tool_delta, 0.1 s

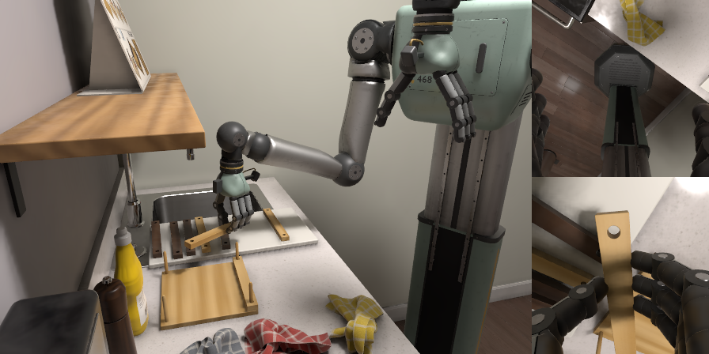R -99 454 918, -6 100 -2, 76 3 -65, 18, tips 0 -19 144, 23 16 146, 0 16 146, -23 16 146. L 266 138 656, 0 100 0, -70 0 71, 126, tips 0 76 145, 23 -74 147, 0 -74 147, -23 -74 147. Base. Camera 1465, 0 33 94, 100 1 0

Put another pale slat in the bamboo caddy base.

R485497499500500482486t500526487i500486495m500486495r500486495 L500500500 B500500500
